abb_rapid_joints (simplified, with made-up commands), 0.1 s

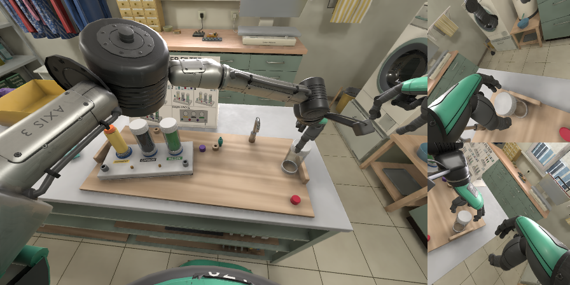R joints 84 89 -71 107 102 -63 -14, 458 -376 1131, 2 1 -100, 86 50 2, 44, tips 15 17 124, 24 76 125, 7 76 126, -10 40 66, -21 39 60. L joints 102 -9 -110 71 77 -46 51, 480 -229 1013, -1 0 -100, -77 64 1, 69, tips 16 -5 124, 24 -89 126, 6 -88 125, -10 -40 66, -22 -39 59. Torso joints 336. Base. Head 7 45. Camera 99 10 1392, 67 9 -74, 12 -99 -1
T_ROB_R: MoveAbsJ [84.2,89.2,-71.0,106.5,101.6,-63.1,-14.1], v10, fine, tool0;
T_ROB_R: g_MoveTo 44.4;
T_ROB_R: Set_thumb [14.9,16.8,124.2];
T_ROB_R: Set_index [23.7,76.1,125.1];
T_ROB_R: Set_middle [6.5,76.3,125.6];
T_ROB_R: Set_ring [-9.9,40.2,65.9];
T_ROB_R: Set_little [-21.1,39.4,59.5];
T_ROB_L: MoveAbsJ [101.7,-8.8,-109.7,70.7,77.4,-46.2,50.8], v10, fine, tool0;
T_ROB_L: g_MoveTo 68.9;
T_ROB_L: Set_thumb [15.5,-4.6,124.2];
T_ROB_L: Set_index [24.0,-88.8,125.7];
T_ROB_L: Set_middle [6.4,-88.2,125.5];
T_ROB_L: Set_ring [-9.9,-40.1,65.8];
T_ROB_L: Set_little [-21.6,-39.4,59.3];
Set_torso [335.6];
Set_base [0.0,0.0,0.0];
Set_head [7.1,44.9];

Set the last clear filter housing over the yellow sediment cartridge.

T_ROB_R: MoveAbsJ [84.1,89.2,-71.2,106.6,101.5,-62.8,-14.1], v20, fine, tool0;
T_ROB_R: g_MoveTo 44.6;
T_ROB_R: Set_thumb [15.2,16.3,123.8];
T_ROB_R: Set_middle [6.5,76.2,125.6];
T_ROB_R: Set_ring [-10.0,40.3,65.9];
T_ROB_R: Set_little [-21.6,38.6,59.6];
T_ROB_L: MoveAbsJ [97.1,-8.5,-108.1,69.9,71.7,-46.6,51.5], v200, fine, tool0;
T_ROB_L: g_MoveTo 69.1;
T_ROB_L: Set_thumb [15.2,-3.8,124.3];
T_ROB_L: Set_index [24.0,-89.5,125.6];
T_ROB_L: Set_middle [6.5,-88.4,125.5];
T_ROB_L: Set_ring [-9.9,-40.0,65.8];
T_ROB_L: Set_little [-21.4,-39.4,59.4];
Set_torso [337.4];
Set_base [0.0,0.1,0.0];
